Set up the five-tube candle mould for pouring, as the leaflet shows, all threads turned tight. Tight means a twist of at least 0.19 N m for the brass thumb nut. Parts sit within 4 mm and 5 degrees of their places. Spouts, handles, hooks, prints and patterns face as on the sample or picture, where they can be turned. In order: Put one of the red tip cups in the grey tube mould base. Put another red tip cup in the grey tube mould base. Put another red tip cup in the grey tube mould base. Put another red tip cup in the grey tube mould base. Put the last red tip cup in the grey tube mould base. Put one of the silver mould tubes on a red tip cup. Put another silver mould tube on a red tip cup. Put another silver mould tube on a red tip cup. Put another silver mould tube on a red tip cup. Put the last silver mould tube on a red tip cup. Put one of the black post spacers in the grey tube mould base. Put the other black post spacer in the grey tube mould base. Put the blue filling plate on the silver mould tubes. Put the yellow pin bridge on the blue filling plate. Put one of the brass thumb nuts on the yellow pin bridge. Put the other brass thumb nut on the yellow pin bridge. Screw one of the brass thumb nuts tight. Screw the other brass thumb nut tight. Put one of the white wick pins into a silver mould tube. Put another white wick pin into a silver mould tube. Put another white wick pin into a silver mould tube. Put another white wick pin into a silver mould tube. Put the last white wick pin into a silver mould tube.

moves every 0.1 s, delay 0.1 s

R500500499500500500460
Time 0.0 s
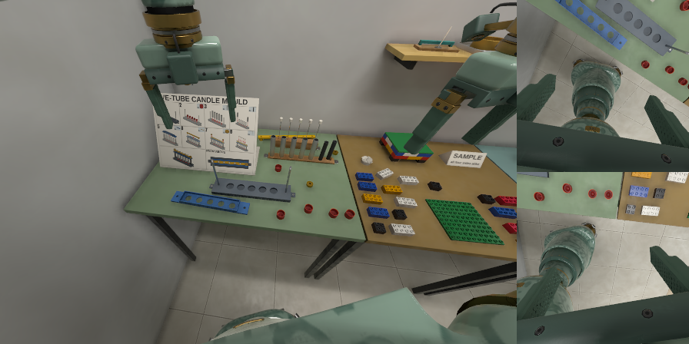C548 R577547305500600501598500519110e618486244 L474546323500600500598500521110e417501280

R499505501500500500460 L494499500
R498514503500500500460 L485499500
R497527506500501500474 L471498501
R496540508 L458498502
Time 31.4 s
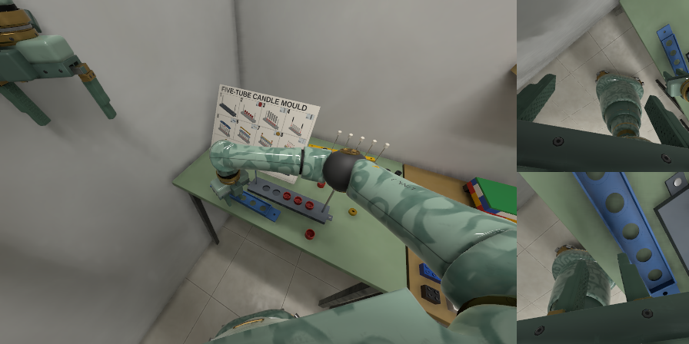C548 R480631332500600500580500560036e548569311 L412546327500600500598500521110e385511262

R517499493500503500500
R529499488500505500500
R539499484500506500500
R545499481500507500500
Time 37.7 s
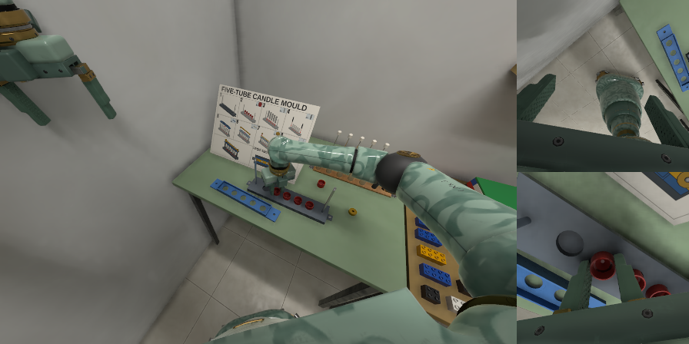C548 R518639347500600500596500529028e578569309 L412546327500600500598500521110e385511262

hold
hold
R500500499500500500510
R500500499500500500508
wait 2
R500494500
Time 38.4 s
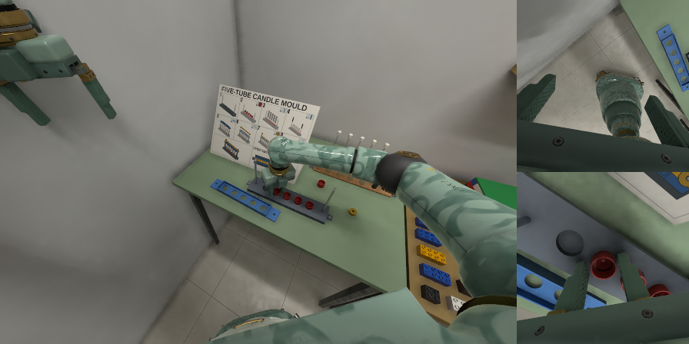C548 R518639347500600500596500529036e578569309 L412546327500600500598500521110e385511262

R500486500
R506476502501500500500
R516467504502498501500
R529470506503496502507
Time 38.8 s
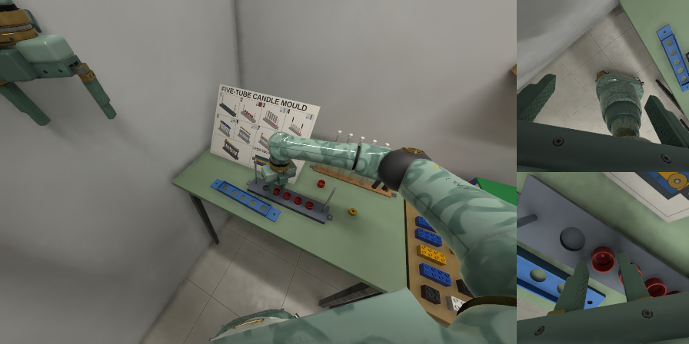C548 R519633347500600501596500529036e580566310 L412546327500600500598500521110e385511262

R542482509505494502500
R550493512507492503500
R553499512507492503500
R552502512507492503500
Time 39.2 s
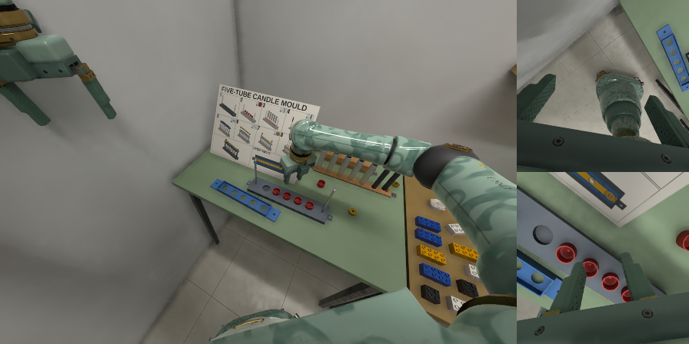C548 R538625352495599510592501538043e601562302 L412546327500600500598500521110e385511262

R550505512507491503500
R546509511507492503500
R539512508505494503500
R529512506504496502500
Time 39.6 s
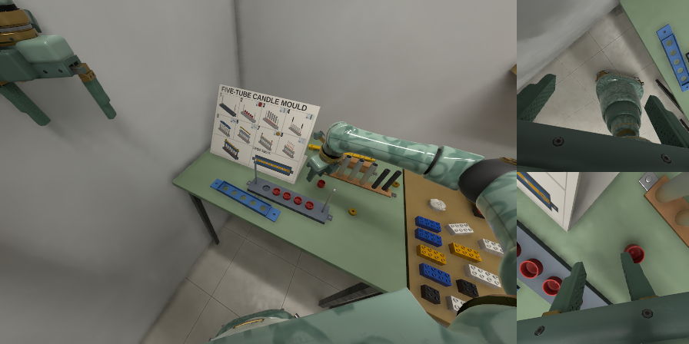C548 R559628357489598519587500549043e613561292 L412546327500600500598500521110e385511262

R518509504503497501500
R510506502
hold
hold
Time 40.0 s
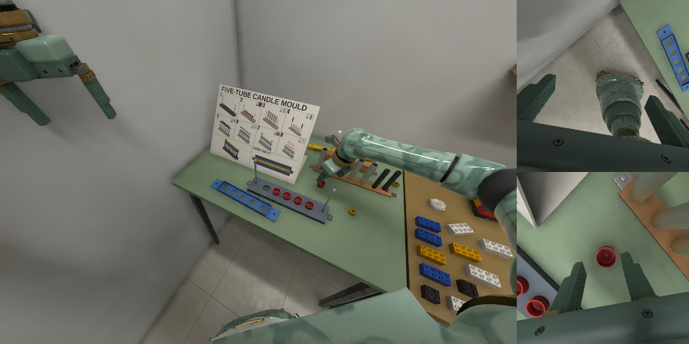C548 R566631358487597522585500552043e615562290 L412546327500600500598500521110e385511262

hold
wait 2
R499499499500500501500
hold
hold
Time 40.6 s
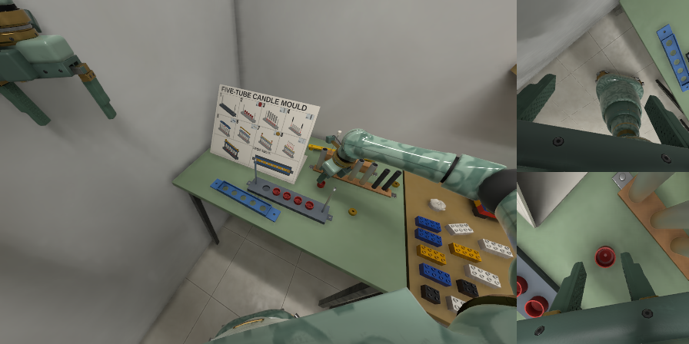C548 R566631358486597522585500552043e615562290 L412546327500600500598500521110e385511262

R500505500
R500511501
R500515501
R500517500
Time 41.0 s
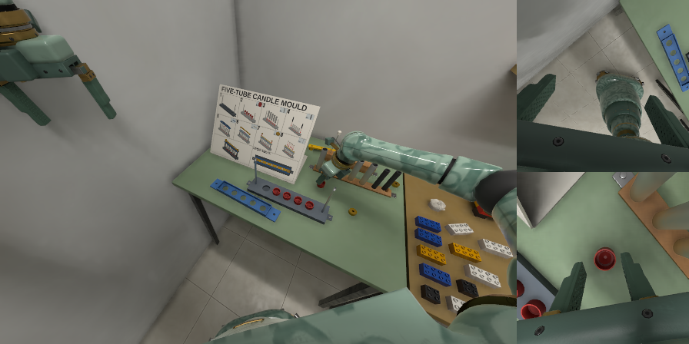C548 R566634359486597522585500552043e615563290 L412546327500600500598500521110e385511262

R500514500
R500509500
R500504499
hold
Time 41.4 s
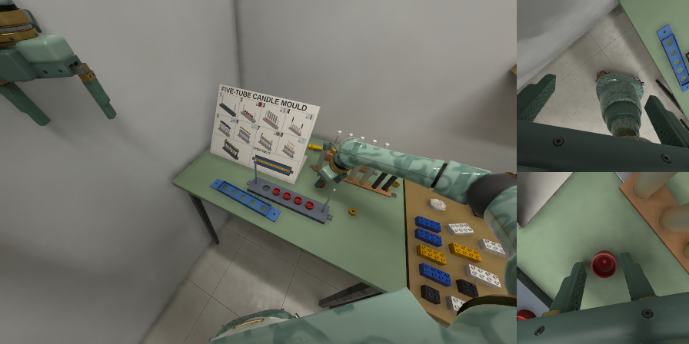C548 R566640359486597522585500552043e613566290 L412546327500600500598500521110e385511262

hold
R500499500500500500481
hold
hold
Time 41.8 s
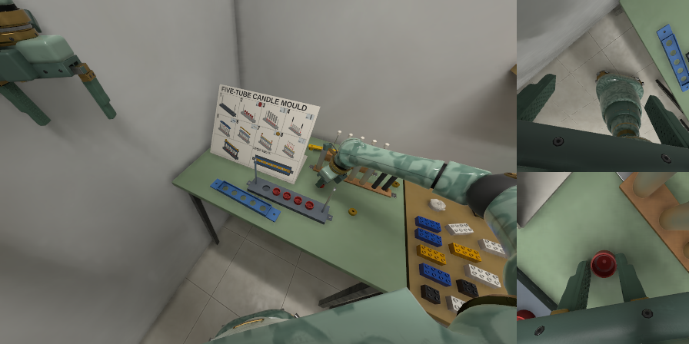C548 R566640359486597522585500552028e613566290 L412546327500600500598500521110e385511262

hold
R500498500
R500491500
R499481499
R493469499
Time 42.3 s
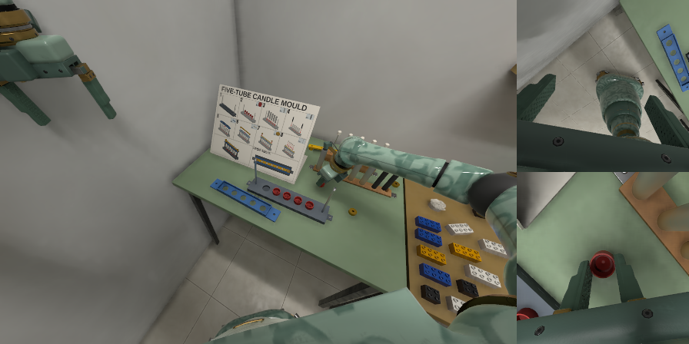C548 R566637359486597522585500552028e613565290 L412546327500600500598500521110e385511262

R485462498
R471467497
R458479495
R450492494
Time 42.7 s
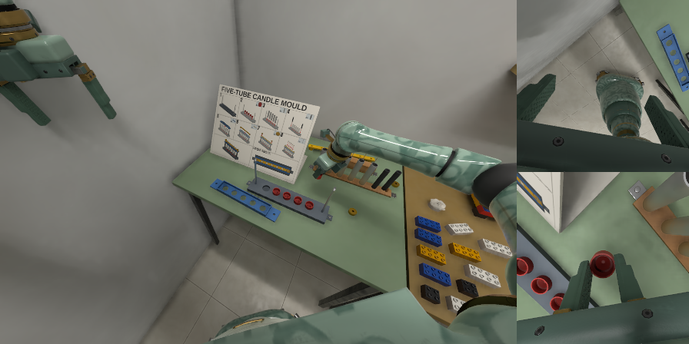C548 R557624358486597522585500552028e613561292 L412546327500600500598500521110e385511262

R448501494501500499500
R447506493
R447507494
R448507494
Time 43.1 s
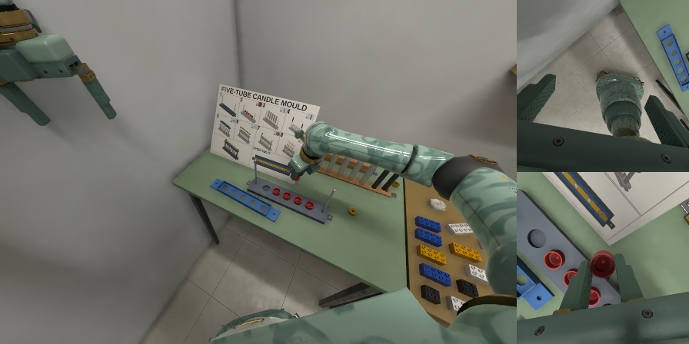C548 R534624355487597522585500552028e602564301 L412546327500600500598500521110e385511262

R450506494
R456505494
R465504495
R475502497501499501500
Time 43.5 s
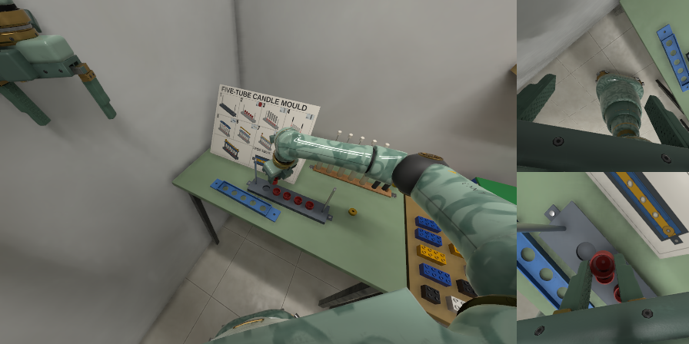C548 R514627353487597522585500552028e586568307 L412546327500600500598500521110e385511262

R484501497
R492501498
hold
hold
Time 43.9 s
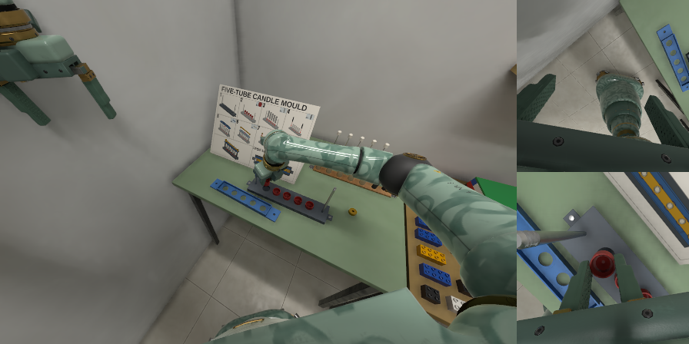C548 R508628353486596522585500553028e580570308 L412546327500600500598500521110e385511262

hold
R501505499
R501511499
R501514500
R500514500
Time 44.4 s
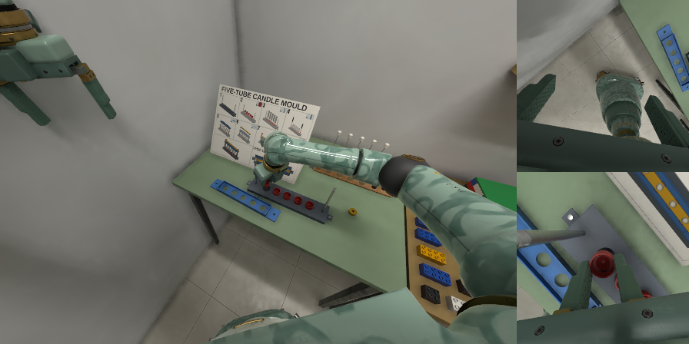C548 R508630352486597522585500553028e580571308 L412546327500600500598500521110e385511262

R500513500
R501511499
R501509499
R501508500
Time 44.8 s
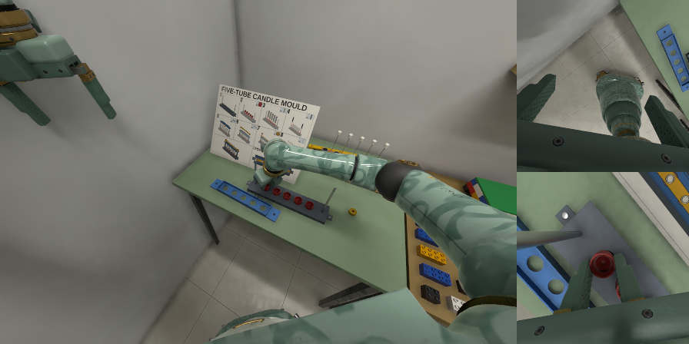C548 R508636353486596522585500553028e579574307 L412546327500600500598500521110e385511262

R500508500
hold
hold
hold
